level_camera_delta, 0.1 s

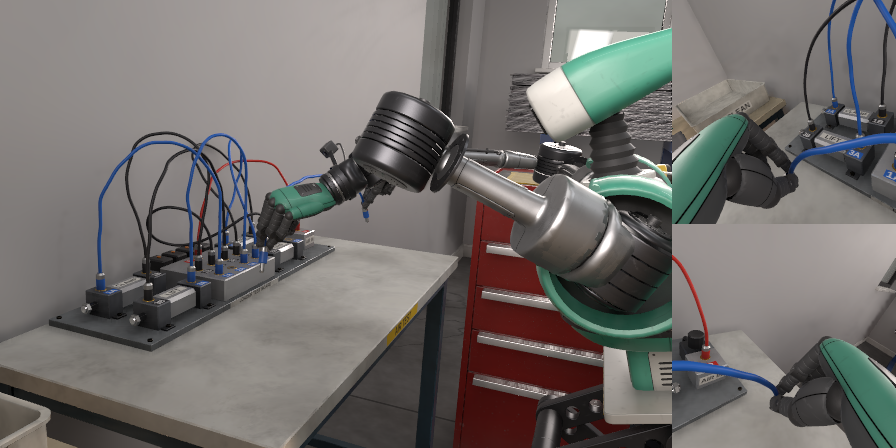R 87 261 1462, -40 89 22, -14 -29 94, 0, tips 16 40 125, 16 55 127, 7 45 63, -10 43 56, -22 42 51. L -108 256 1006, -44 89 13, 77 30 57, 0, tips 15 -38 125, 16 -56 127, 7 -44 68, -10 -41 61, -21 -40 55. Base. Camera 413, 1 21 98, 100 -5 0

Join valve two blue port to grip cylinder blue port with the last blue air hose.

R485497493488492505500t503534483i507465481m500500501r500500500l501499500 L495496521512500497501t501491497i502511496m500500501r500501500l501500500
